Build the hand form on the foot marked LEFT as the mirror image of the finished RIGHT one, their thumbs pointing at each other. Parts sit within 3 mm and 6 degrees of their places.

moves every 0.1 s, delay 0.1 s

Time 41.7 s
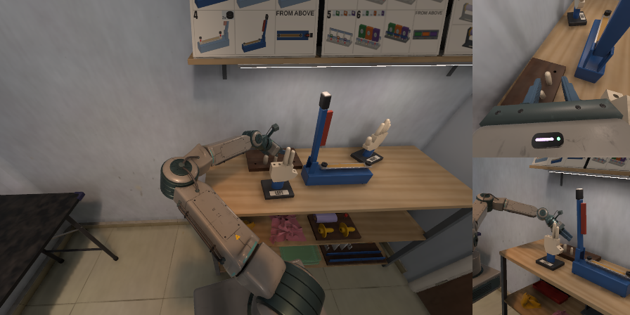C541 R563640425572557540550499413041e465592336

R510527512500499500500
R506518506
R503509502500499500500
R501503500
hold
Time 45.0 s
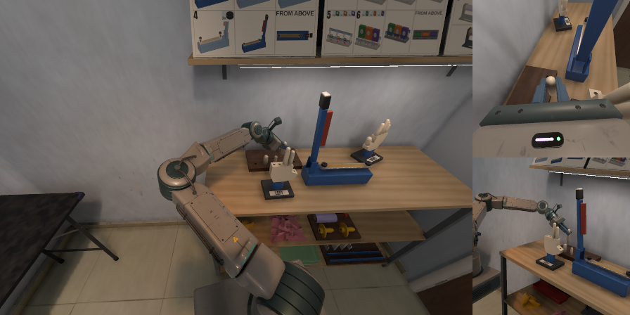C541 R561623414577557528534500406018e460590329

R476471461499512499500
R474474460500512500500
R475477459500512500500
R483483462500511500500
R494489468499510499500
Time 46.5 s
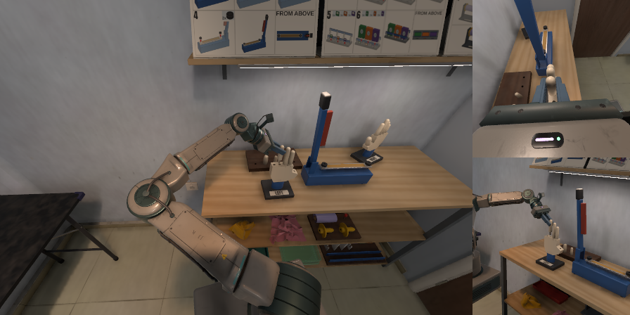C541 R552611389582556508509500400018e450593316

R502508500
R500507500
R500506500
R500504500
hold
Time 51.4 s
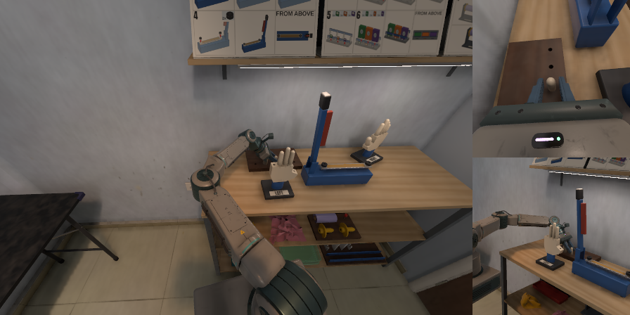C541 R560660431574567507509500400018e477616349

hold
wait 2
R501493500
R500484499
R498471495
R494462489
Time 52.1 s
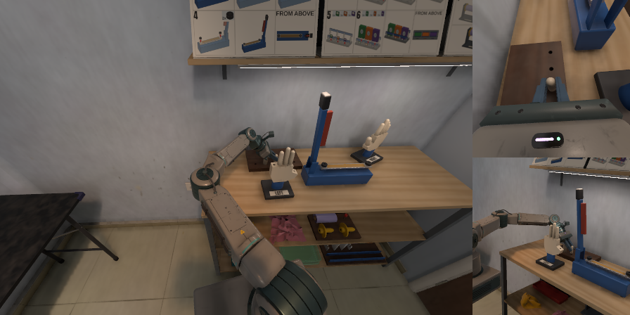C541 R560655431574567506509500400017e476613348

R488459477
R483461466
R480464459
R479465457
R479466458
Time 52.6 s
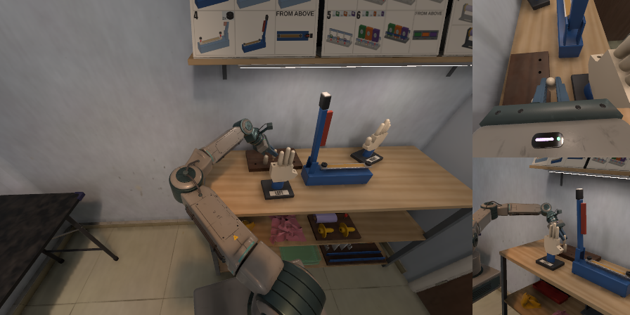C541 R553637416574567507509500400017e465603339

R479466458e474477462
R479465458499500499500
R481466458
R488471461
R497477467
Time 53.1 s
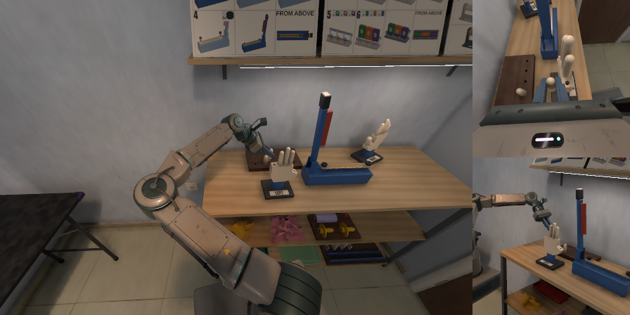C541 R542620395574567507509500400017e452592320

R507488480
R512497492500500500500
R510502499
R505501500
hold
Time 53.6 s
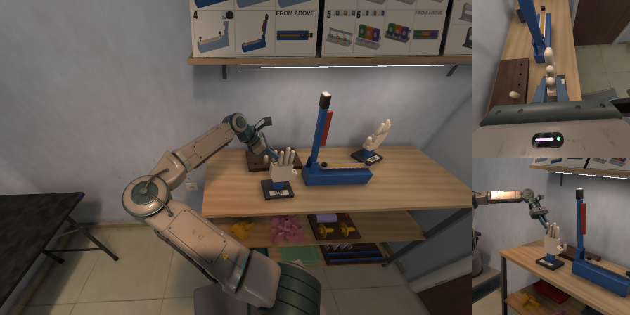C541 R545616388574567507509500400017e450588314

hold
hold
R502502501
R504505501
R504507501
R502508500
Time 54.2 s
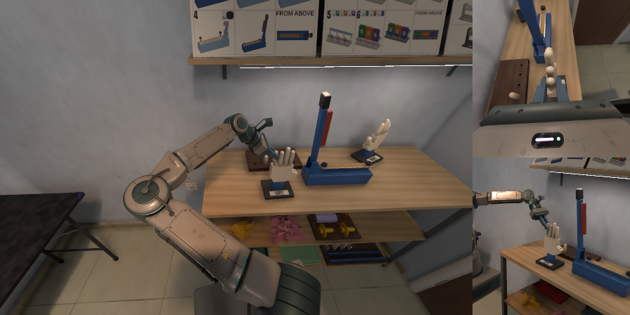C541 R547618388574567507509500400017e450589315

R500507500
R500506500
hold
hold
hold
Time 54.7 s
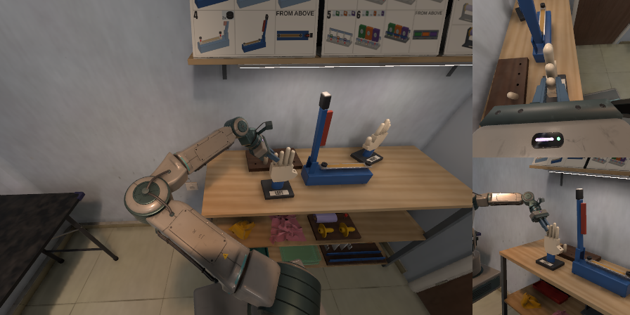C541 R547620388574567507509500400017e450590315

R500504500
R500508500
R500510500
R500509500
hold
R500502500500500500510
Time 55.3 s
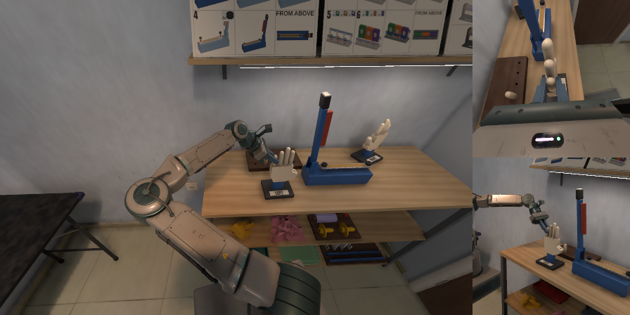C541 R547623388574567507509500400017e449591315

hold
hold
hold
hold
hold
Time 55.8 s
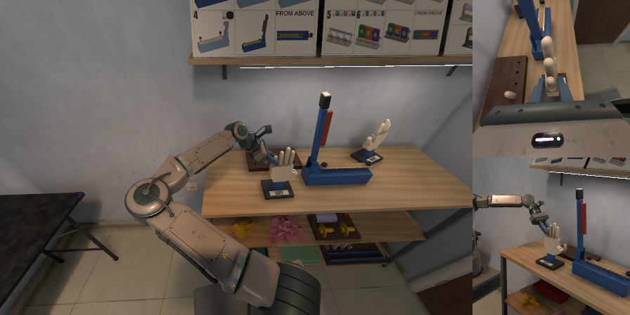C541 R547624388574567507509500400027e449592315

R495495499
R490491499
R482488503500496500500
R478491509500492500500
R484502517500487500500
R493515523500483500500
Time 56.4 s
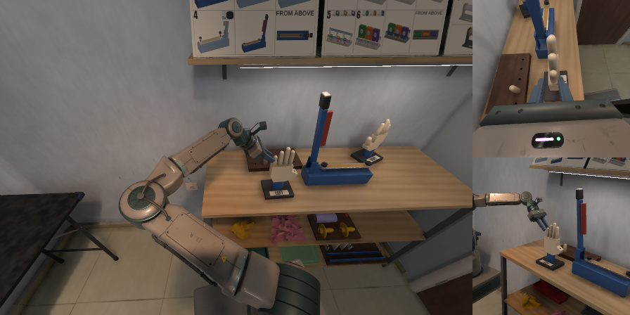C541 R540620390574566511514500401027e448590311

R499523526500480500500
R500524526500480500500
R500524526500480500500
R501525526500480501500
R500525526500480501500e520466510
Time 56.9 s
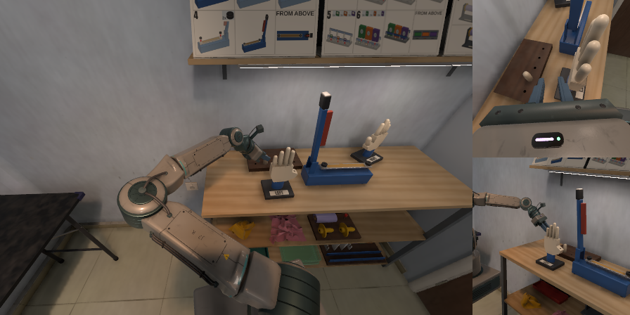C541 R539630402567567533545499411027e449585311

R500525526501480501500
R500525526501480500500
R501526526500480500520
R503526527500483500500
R505525527500486500500
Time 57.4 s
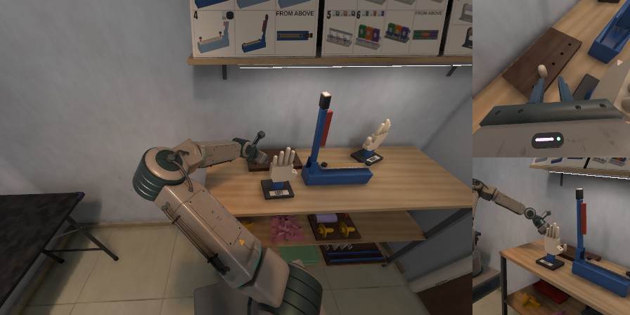C541 R539645417550567555575498434047e469563322

R506520521501491500500
R505513514
R503506507
hold
hold
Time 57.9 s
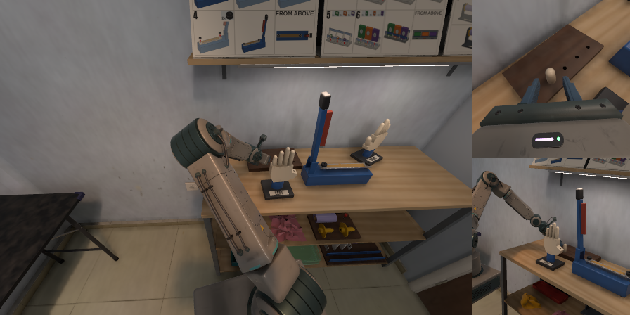C541 R541653425544567560582499442047e481559330

R501500499
hold
R501503502
R503506505499499501500
R507511510
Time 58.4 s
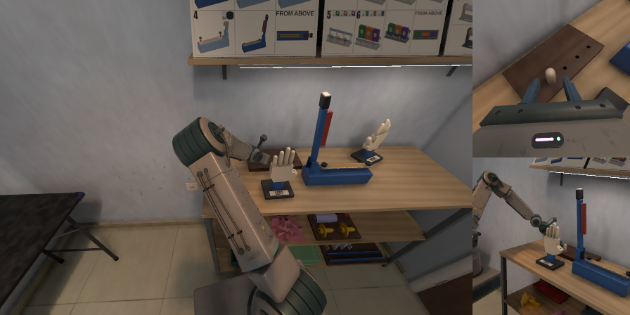C541 R542653425544567560582499442047e482558330

R511515514
R510516514
R506511511
R504506506
hold
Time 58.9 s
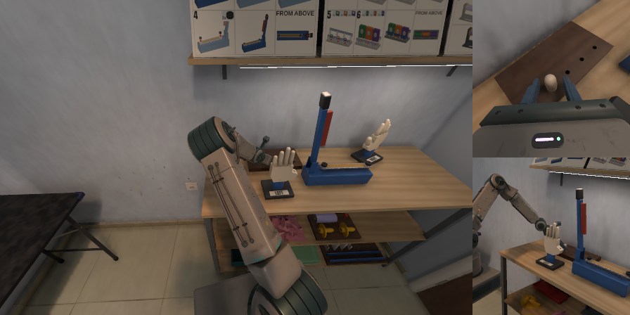C541 R546660431543568560582499443047e488562338

hold
hold
R500500500500500500460
R500500500500500500460
R500500500500500500462
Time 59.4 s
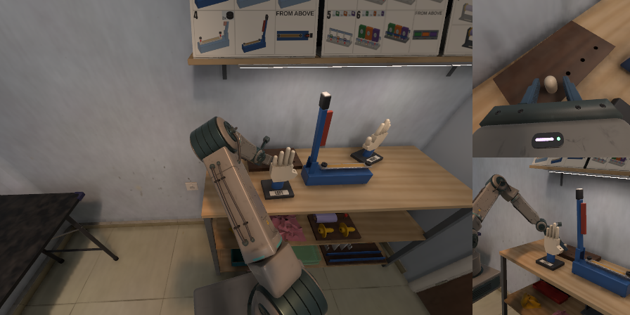C541 R546660432543568560582499443025e489562338

hold
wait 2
R500493500
R500484500
R500470499
R500458499
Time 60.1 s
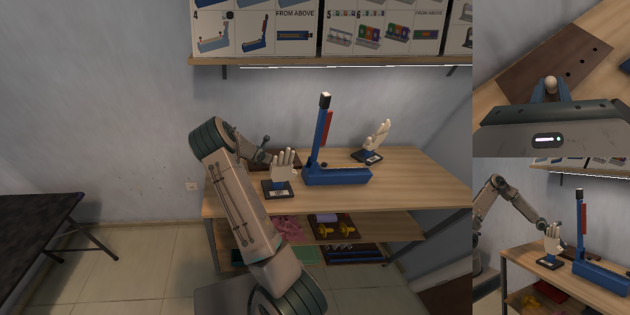C541 R546658432543568560582499443024e488561337

R501448498500499500500
R502444496501498500500e497477475
R505443493501497500500e506471473
R507443490501496499500
R508444487501494499500
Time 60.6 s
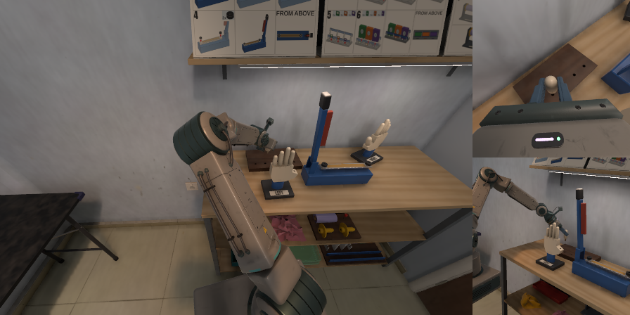C541 R547629429541567562584499445024e486548323

R510445483502492499500
R514448477503490500500
R516452472503488500500
R518458467503486499500
R521463463504484499500
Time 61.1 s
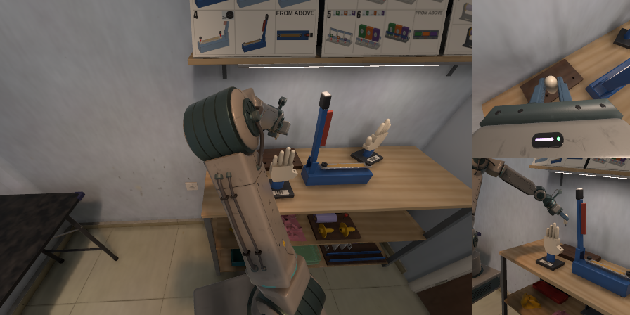C541 R553603418530565570592500460024e506527300

R523469459505483500500
R525475456505482501500
R525483454504482503500e576495437
R524492454503482506500e574505441
R523510457500483510500e572514453
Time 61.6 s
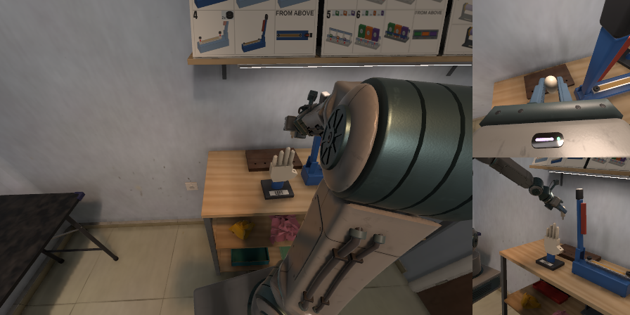C541 R565591396506559580599504490024e546521268

R523525462498486513500e565519467
R517541472495490515500e558521485
R512550480493494516500e553522500
R509554489492496515500
R508551495493496513500
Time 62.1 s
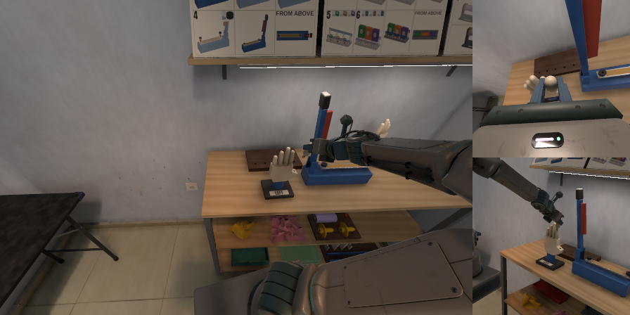C541 R573609381476561575596529508024e577532261

R505542506495497510500
R503533515496498506500
R502524523498500503500e517512532
R501519526499500501500e512511531
R501513523
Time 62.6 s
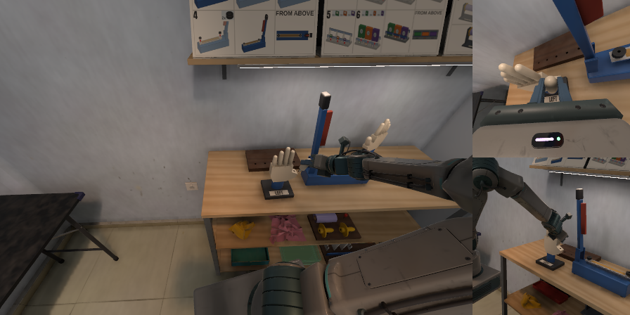C541 R575626385464562570591541509024e590540272

R501509517
R501504509
hold
hold
hold
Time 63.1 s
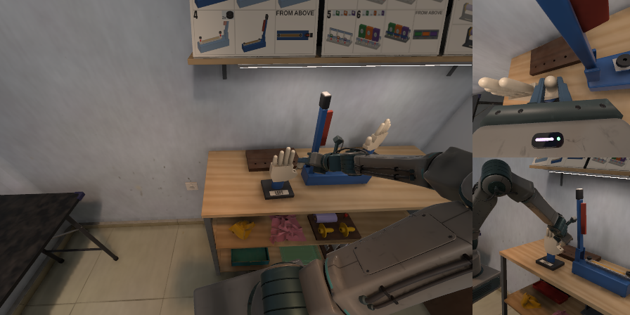C541 R576630393465562570590542509024e593544280

R498502500
R496505500
R496506500
R496506500
R497506499499500500500
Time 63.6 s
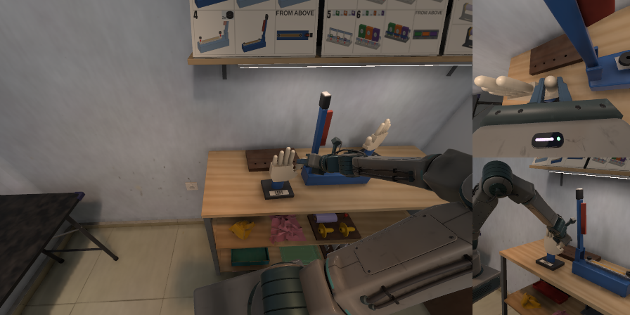C541 R574632393465562570590542509024e594545280

R497506499
hold
hold
hold
R499503500
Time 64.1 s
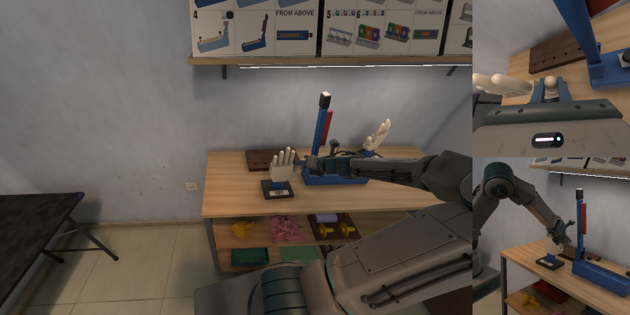C541 R573634393465563569591542509024e595546281

R497506500
R496509500
R496508500
R498505499
R499502499500500500510
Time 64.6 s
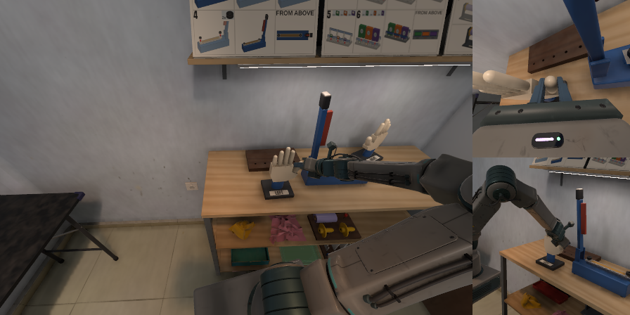C541 R572637393465563570590542509024e597548281

hold
hold
hold
hold
hold
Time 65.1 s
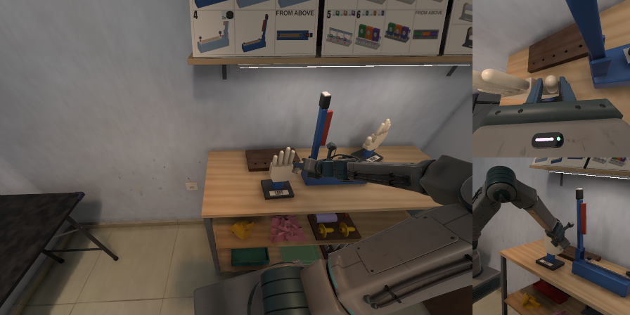C541 R572638392465562570590542509034e598549281

R502496497
R504492492
R508485483
R510480476501500499500
R510475467501500495500
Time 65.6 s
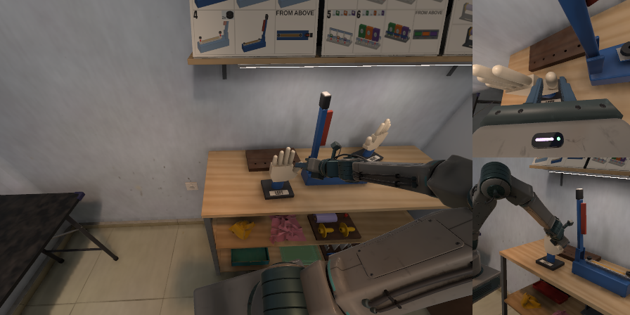C541 R575632386465562570591541509034e594544274

R506473461501500492500
R503473458501500489500
R501475458501500488540
R501479463501500488540
R500483469501499490532
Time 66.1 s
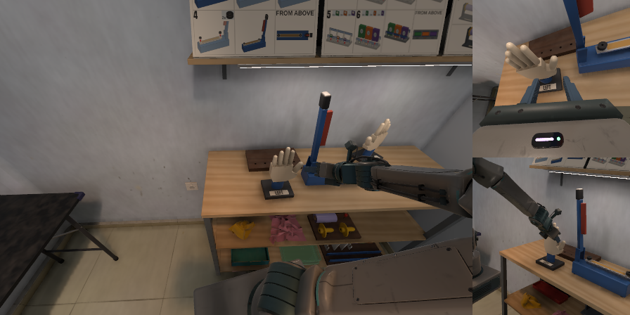C541 R577620368476566571596526508063e576532258

R500488479501499494500
R500492487500500496500
R500496494500500498500
hold
hold
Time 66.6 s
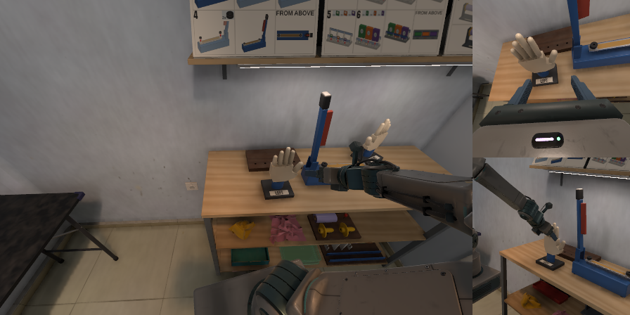C541 R577616360482568571598517509080e562528249

hold
hold
hold
hold
hold
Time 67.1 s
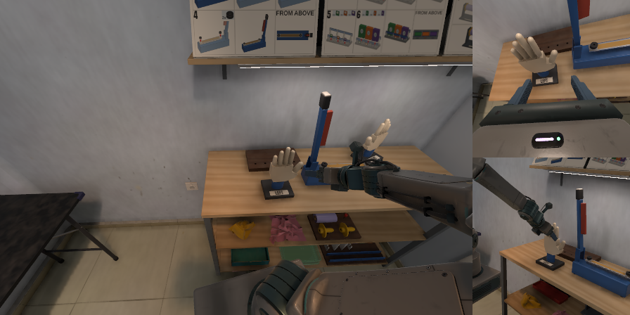C541 R577616360482568571598517509080e562528249

hold
hold
hold
hold
hold
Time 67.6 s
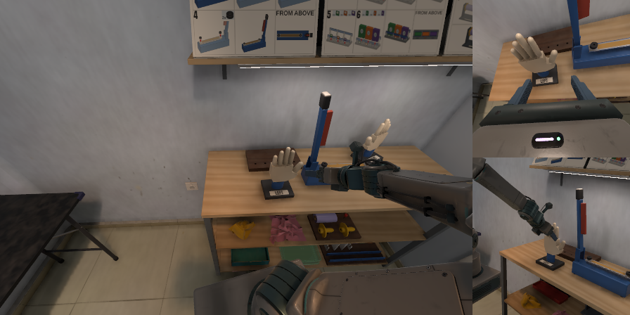C541 R577616360482568571598517509080e562528249

done
